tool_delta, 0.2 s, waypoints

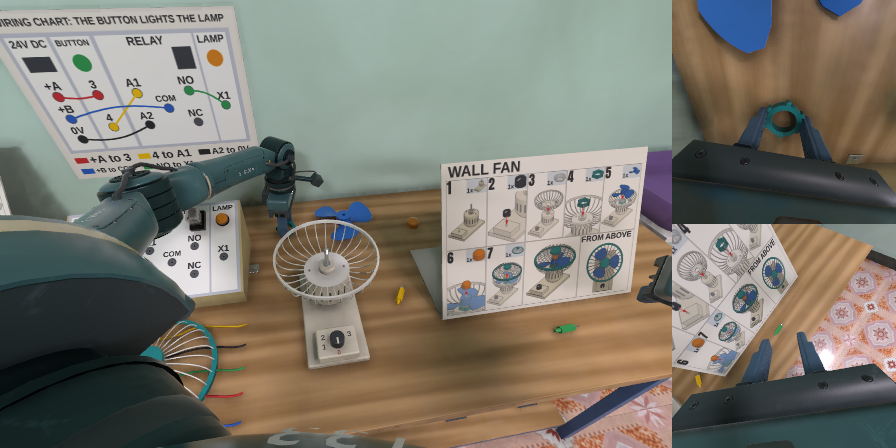R 418 327 223, 36 79 50, 82 0 -58, 36. L -129 531 595, -1 100 -2, -5 -2 -100, 45. Base. Head 34 41. Camera 545, 0 66 75, 100 0 0

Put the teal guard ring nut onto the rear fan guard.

L501501484500500497490 B500500500
